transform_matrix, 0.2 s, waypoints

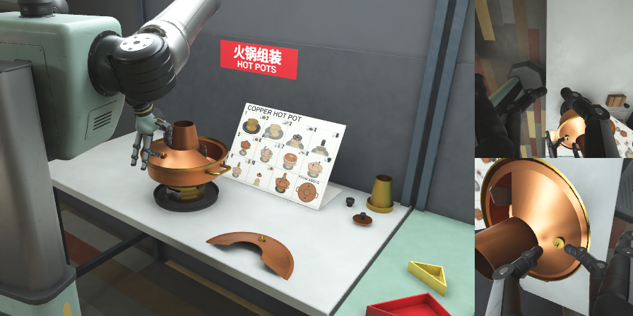R 451 -23 218, 37 -12 -92, -88 28 -39, 34, tips 0 -27 145, 23 101 131, 0 25 146, -23 102 129. L 462 329 323, 1 0 -100, 96 -29 1, 21, tips 0 20 145, 23 -102 129, 0 -19 146, -23 -103 129. Base. Camera -651 -721 748, 85 34 -40, 37 -93 1
right matrix: -0.307 -0.877 0.369 0.451 -0.952 0.284 -0.116 -0.023 -0.003 -0.386 -0.922 0.218; gripper: 0.034; thumb: 0.000 -0.027 0.145; index: 0.023 0.101 0.131; middle: 0.000 0.025 0.146; ring: -0.023 0.102 0.129
left matrix: 0.291 0.957 0.008 0.462 0.957 -0.291 -0.004 0.329 -0.001 0.009 -1.000 0.323; gripper: 0.021; thumb: 0.000 0.020 0.145; index: 0.023 -0.102 0.129; middle: 0.000 -0.019 0.146; ring: -0.023 -0.103 0.129
base: 0.000 0.000 0.000

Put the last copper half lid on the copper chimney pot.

right matrix: -0.307 -0.906 0.291 0.436 -0.952 0.294 -0.089 -0.018 -0.005 -0.304 -0.953 0.238; index: 0.023 0.103 0.129; ring: -0.023 0.103 0.129
left matrix: 0.291 0.957 0.009 0.461 0.957 -0.291 -0.003 0.330 -0.001 0.009 -1.000 0.323; gripper: 0.022
